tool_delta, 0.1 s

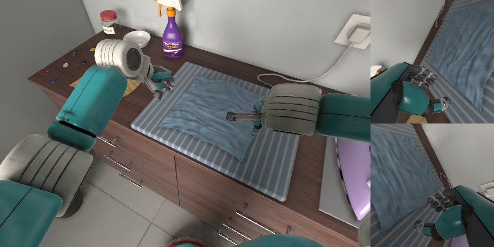R 151 331 237, 0 100 0, 26 0 97, 29, tips 10 12 82, 14 51 83, 3 51 82, -8 51 80, -18 53 72. L -52 331 333, 1 100 2, -64 2 -77, 30, tips 10 -11 82, 14 -50 83, 3 -51 83, -8 -51 80, -18 -53 72. Camera 1316, 0 81 59, 100 0 0

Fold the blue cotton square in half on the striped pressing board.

R499500521500500500499t500500500i500500500m500500500r500500500l500501500 L501500521500500500501t500500500i500500500m500500500r500500500l500499500
